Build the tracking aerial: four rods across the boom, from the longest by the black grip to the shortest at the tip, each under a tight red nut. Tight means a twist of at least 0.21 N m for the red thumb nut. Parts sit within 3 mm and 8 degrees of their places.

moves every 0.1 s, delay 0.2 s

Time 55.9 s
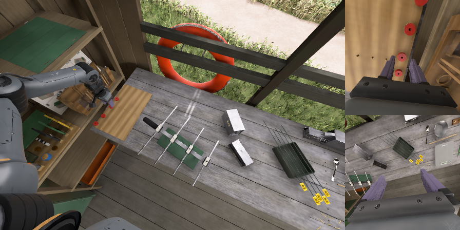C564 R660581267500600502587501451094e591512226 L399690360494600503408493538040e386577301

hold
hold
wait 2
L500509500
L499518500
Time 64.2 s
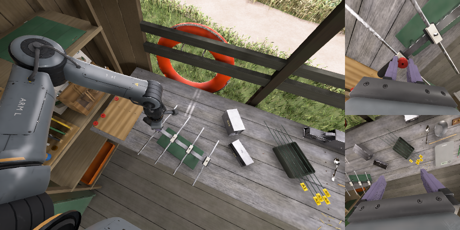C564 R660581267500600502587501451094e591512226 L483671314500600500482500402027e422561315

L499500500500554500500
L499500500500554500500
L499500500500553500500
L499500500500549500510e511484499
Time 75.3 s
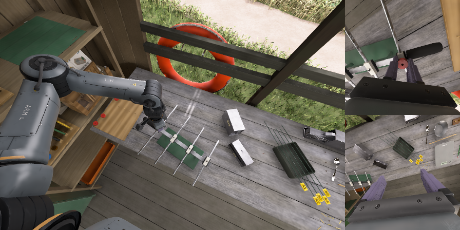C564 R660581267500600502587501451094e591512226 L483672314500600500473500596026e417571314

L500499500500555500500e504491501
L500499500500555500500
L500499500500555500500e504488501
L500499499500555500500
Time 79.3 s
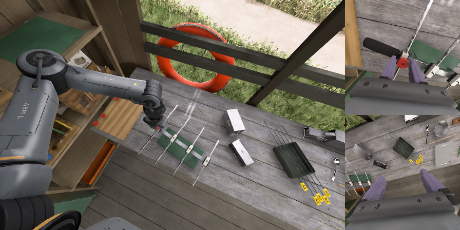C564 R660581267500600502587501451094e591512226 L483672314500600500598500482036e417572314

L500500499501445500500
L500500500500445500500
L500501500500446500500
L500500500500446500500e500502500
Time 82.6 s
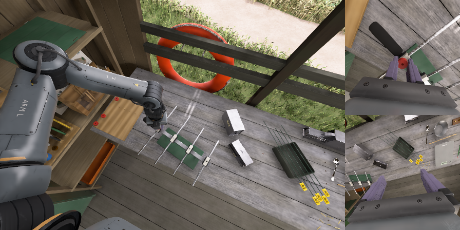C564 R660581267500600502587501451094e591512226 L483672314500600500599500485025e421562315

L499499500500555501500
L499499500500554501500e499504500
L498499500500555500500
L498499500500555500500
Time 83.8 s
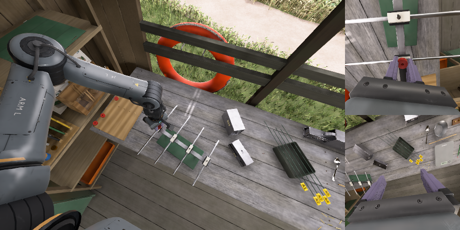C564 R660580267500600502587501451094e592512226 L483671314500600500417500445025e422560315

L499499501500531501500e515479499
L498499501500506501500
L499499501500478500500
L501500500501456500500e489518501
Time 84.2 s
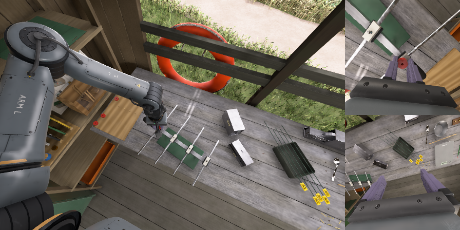C564 R660581267500600502587501451094e591512226 L483672314500600500400500500034e427554315

L500500499501446500500
L500500499500445500500
L501500501500446500500
L501500501500446500500
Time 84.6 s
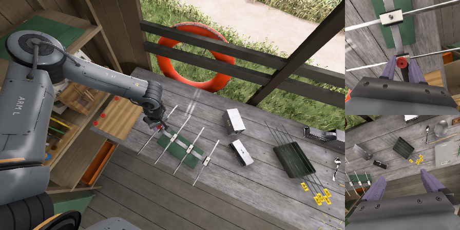C564 R660580267500600502587501451094e592512226 L483671314500600500428500431036e422560315

L500500499500445500500
L499500499500445500500
L500500500500445500500e495508500
L500500500500445500500
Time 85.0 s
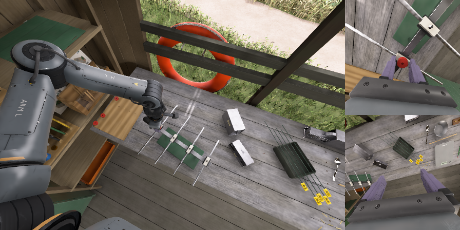C564 R660580267500600502587501451094e592512226 L483671314500600500502500400036e419565315

L501500501501446500500
L500501500500446500500e498506500
L500500500500445500500e499501500
L500500500500445500500
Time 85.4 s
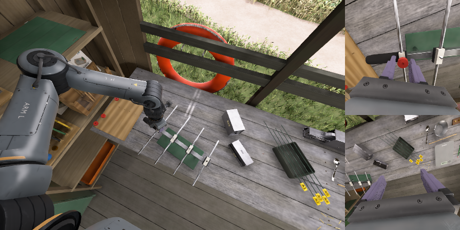C564 R660581267500600502587501451094e591512226 L483672314500600500576500435036e418569315

L500500500500445500500
L500500500500445500500
L500500500500445501500e500505500
Re500499500 L500500500500446501500
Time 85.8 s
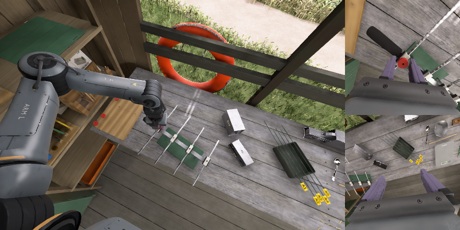C564 R660581267500600502587501451094e591512226 L483672314500600500599500513036e416572314

L500500500500446500500
L500500500500445500500
L500501499500445500500e498506499
L501500500501446500480
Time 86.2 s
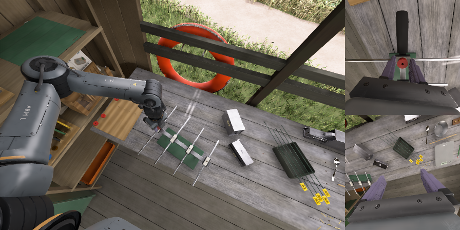C564 R660581267500600502587501451094e591512226 L483672314500600500565500576036e416574314

L500500500500446500500e503495501
L500500500500449500500
L500499500500468500500
L500500500
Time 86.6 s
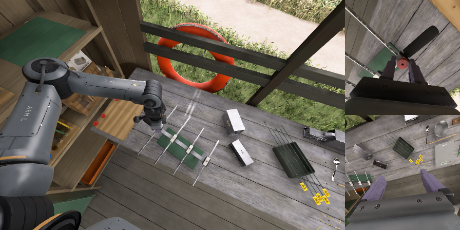C564 R660581267500600502587501451094e591512226 L483672314500600500480500598027e416575314

hold
L500500500500500500500
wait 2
L500500500500521500500e502493501
L500500500500543500500
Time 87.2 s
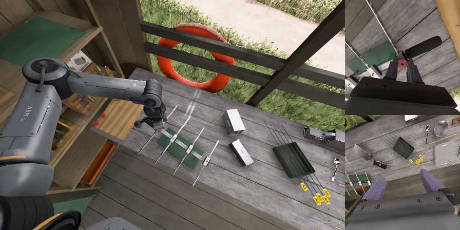C564 R660581267500600502587501451094e591512226 L483672314500600500470500596026e416575314

L500500500500550500500
L500500500500550500500
L500500500500550500500e503490501
L500500500500550500500
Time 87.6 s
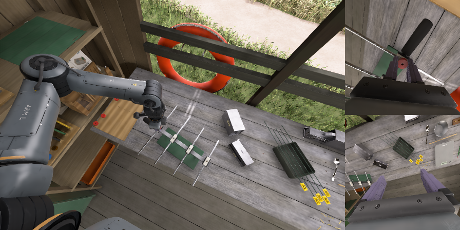C564 R660581267500600502587501451094e591512226 L483672314500600500539500592026e417572314

L500500500500550501500
L500500499500550500500
L499500499500550500500
L499500500500550500500e503488501
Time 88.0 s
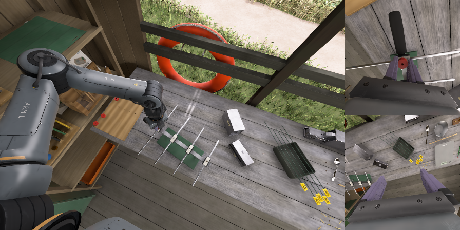C564 R660581267500600502587501451094e591512226 L483672314500600500592500539026e418569315

L499500500500550500500
L499500500500551501500
L499499500500551501500
L499499500500550500500
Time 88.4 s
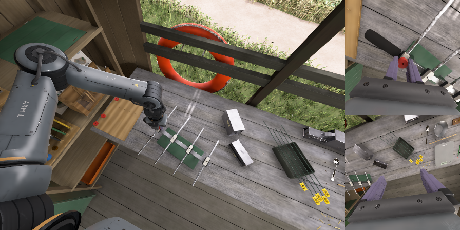C564 R660581267500600502587501451094e591512226 L483672314500600500596500474025e420566315

L499499500500550500500e505488500
L499499500500547501500e503498500
L499499500500529501500
L499499500500510500500
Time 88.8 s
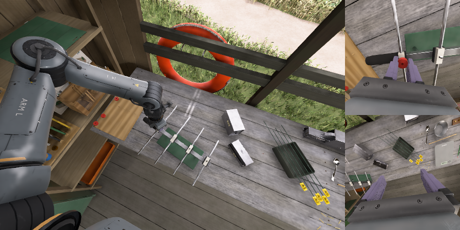C564 R660581267500600502587501451094e591512226 L483672314500600500544500410025e422562315

hold
hold
L499499500500524500500
L499499500500543500500
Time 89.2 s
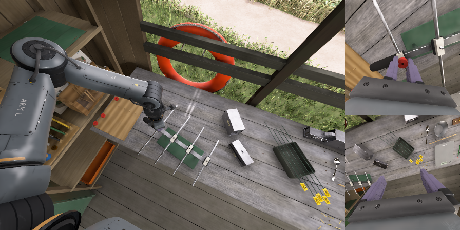C564 R660581267500600502587501451094e591512226 L483672314500600500537500407025e421562315

L499499500500531501500
L500499500500512501500
hold
hold
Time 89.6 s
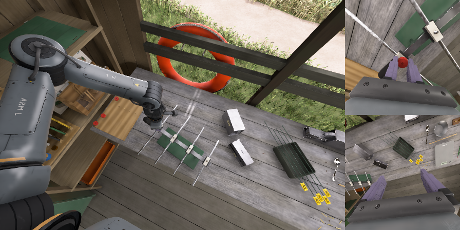C564 R660581267500600502587501451094e591512226 L483672314499600500496500400026e422561315

hold
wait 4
L501499500500521499500e495504500
L501499500500541499500
L500499500500548500500e500498500
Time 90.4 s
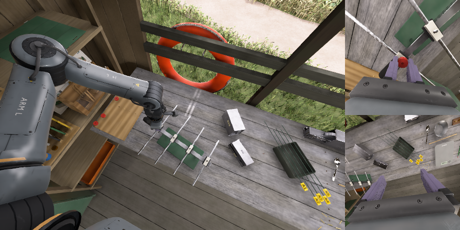C564 R660581267500600502587501451094e591512226 L483672314500600500484500401027e422562315

L500499500500545501500e498503500
L500499500499529500500
hold
L500500500500502500500
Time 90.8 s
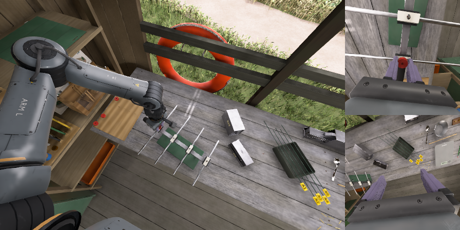C564 R660581267500600502587501451094e591512226 L483671314500600500431500428026e421562315

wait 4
L499500500
hold
hold
L499500500500523500500
L499500500500543500500
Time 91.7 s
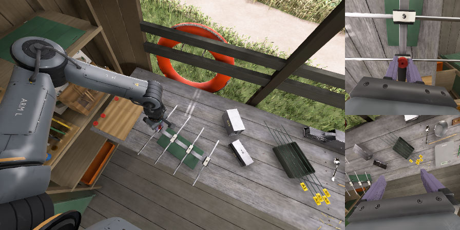C564 R660581267500600502587501451094e591512226 L483672314500600500430500429026e421562315

L499500499500542501490
L500501498500534501490
L499501499499530500490e506490500
L499500500499525500500e513478499
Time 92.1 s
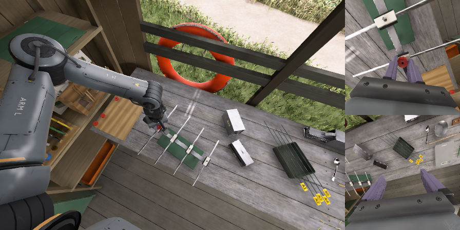C564 R660581267500600502587501451094e591512226 L483672314500600500406500467027e423560315

L499500500500513501500
hold
L499500499500501500500
hold
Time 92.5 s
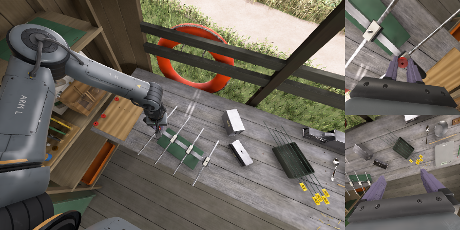C564 R660582267500600502587501451094e591512227 L483673314500600500400500501026e427555315

hold
hold
L499500500500500500514
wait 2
L499500500
hold
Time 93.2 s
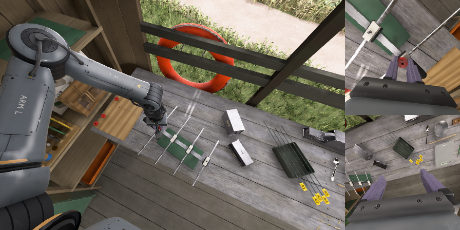C564 R660582267500600502587501451094e591512226 L483673314500600500400500501038e427555315

hold
L500496500e500495499
L499485500500499500500e497487497
L492479503502495499500e485485495
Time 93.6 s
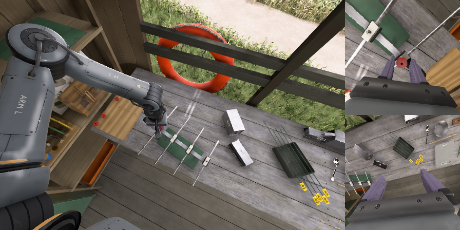C564 R660581267500600502587501451094e591512226 L483672314500600500400500501040e427554315

L476483510506487497500e457501494
L460491515509478495500e433517489
L451496517511471494500e428524482
L450499518511467493500e434524476
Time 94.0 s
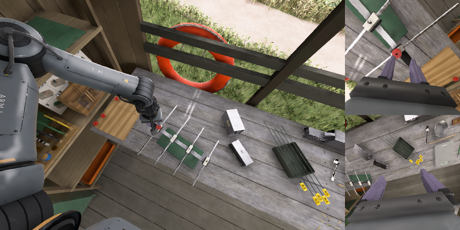C564 R660581267500600502587501451094e591512226 L473664318504600509402505482040e409553311

L450500519510463492500e438525470
L448500519508460492500e446522468
L447500518507458492500
L448499518506457491500
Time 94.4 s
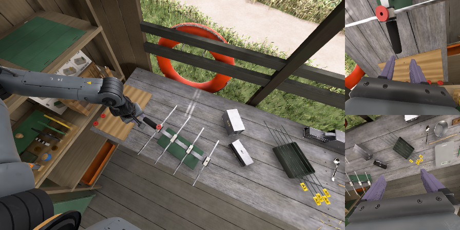C564 R660581267500600502587501451094e592512226 L450664326505596526428521434040e382564299

L448500517503456490500
L447501516502454490500
L448502515500455490500
L448505515498456490500
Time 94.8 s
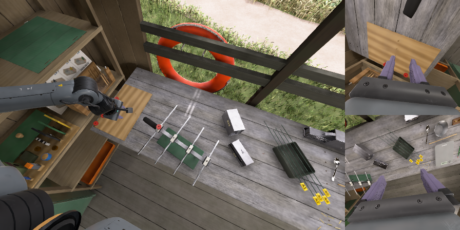C564 R660581267500600502587501451094e591512226 L427664334498595533489532406040e367568284

L449508515497457491500
L451513514496458492500
L453519512494461493500
L459527510492465494500
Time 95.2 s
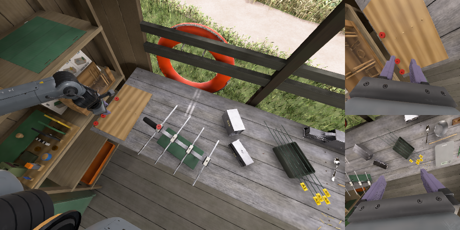C564 R660581267500600502587501451094e591512226 L404668340492597524554525419040e362570277

L470537506491469495500
L481542503491474496500
L491536501493482497500
L497525500496490499500
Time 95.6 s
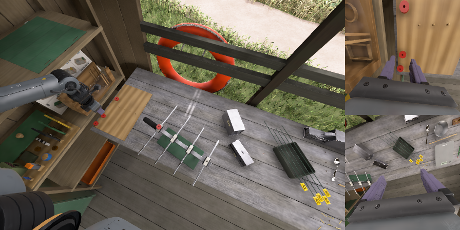C564 R660581267500600502587501451094e591512226 L390683343493599507587510452040e367572284

L500512499499496500500
L500502499500499500500
L500499500
hold
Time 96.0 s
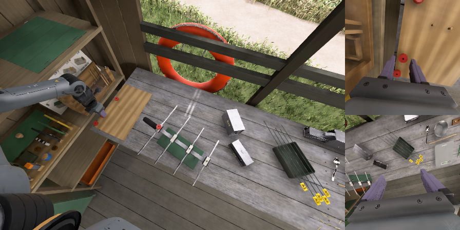C564 R660581267500600502587501451094e591512226 L389689343493600503592507460040e371574288

hold
hold
hold
hold
L500509500
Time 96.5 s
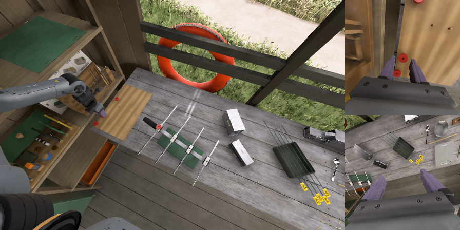C564 R660581267500600502587501451094e591512226 L389689343493600503591507460040e371574288

L500518500
L500518499
L499513500
L499507500
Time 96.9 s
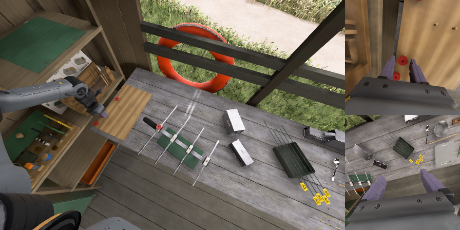C564 R660581267500600502587501451094e591512226 L389695343493600502591507460040e373576290

hold
hold
L500500500500499499460
hold
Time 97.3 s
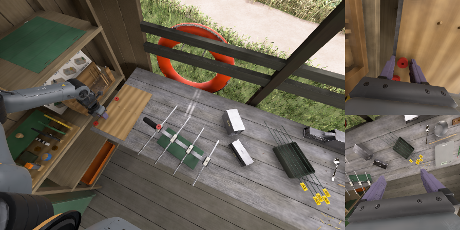C564 R660581267500600502587501451094e591512226 L389697343493600503591507460040e373577291

L500500500500500500500
hold
hold
hold
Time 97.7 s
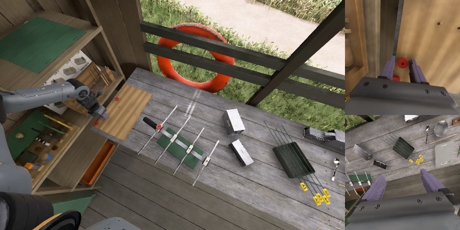C564 R660581267500600502587501451094e591512226 L389697343494600503592507461033e373577291

hold
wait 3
L500487500
L500473500501499500500
L502460500504494500500
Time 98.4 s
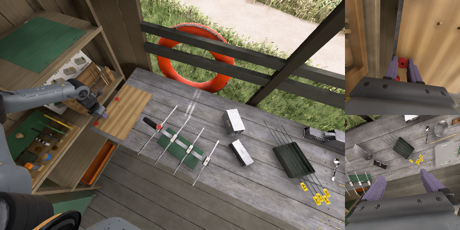C564 R660581267500600502587501451094e591512226 L389696343494600502592507461027e372576290

L507452499506488500500
L515451497509482500500
L524454494511478499500
L534463489511474496500
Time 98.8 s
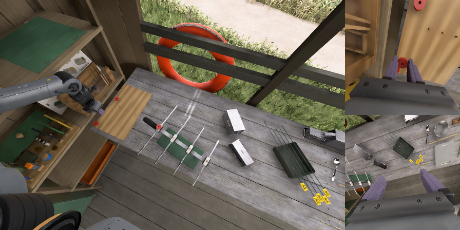C564 R660581267500600502587501451094e591512226 L391678343493599510596509473027e364571280

L543472487511471493500
L549482485510469491500
L551491483509468489500
L553497482507466486500
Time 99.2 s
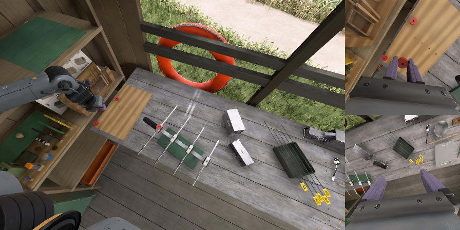C564 R660581267500600502587501451094e591512226 L408662338493597524599503515027e361570276

L554499482505464484500
L553500482503463483500e521499527
L553500482501463482500e525497529
L553500482498463482500
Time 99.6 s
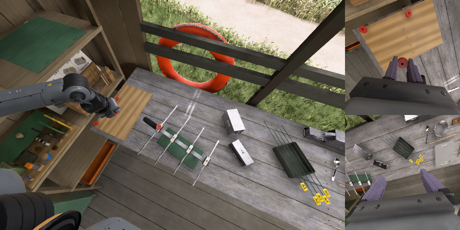C564 R660581267500600502587501451094e591512226 L431661330499595532576480562027e368570286

L553501480495463483500
L553501480492464485500
L553501480491464486500
L552501479490465489500e549502529
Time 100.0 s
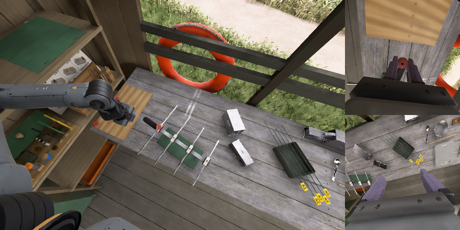C564 R660581267500600502587501451094e591512226 L454661322506595529525470592027e383571300

L551501479488467492500e554499526
L552500479488469495500e559490525
Re499500500 L551500479488470498500e563484520
Re500501500 L550500479489473501500e564489514
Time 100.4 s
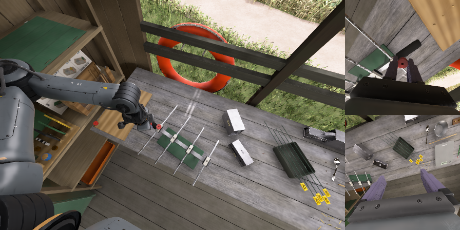C564 R660581267500600502587501451094e591512226 L477662313508598517472486595027e407570312

L548500480490477502500e562494507
L540503483492483503500e552493503
L529505488494489503500e539496500
L516504493497494502500e520503500
